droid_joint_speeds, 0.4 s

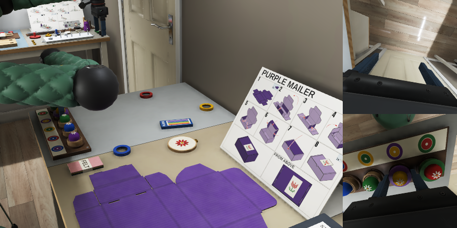R joints 90 38 -99 135 -97 84 -83, 498 -47 41, 0 0 -100, -1 100 0, 57. L joints 99 58 -89 94 95 -98 37, 811 416 231, 0 0 -100, 0 100 0, 110. Torso joints 547. Base. Camera 321 -1417 647, 39 81 -43, 90 -44 -1

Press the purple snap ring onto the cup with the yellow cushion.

[0.02, 0.00, 0.02, 0.01, 0.03, 0.01, 0.00, 0.57, 0.00, 0.00, 0.00, 0.01, 0.00, 0.00, 0.00, 0.00, 0.001, 0.000, 0.000, 0.000]
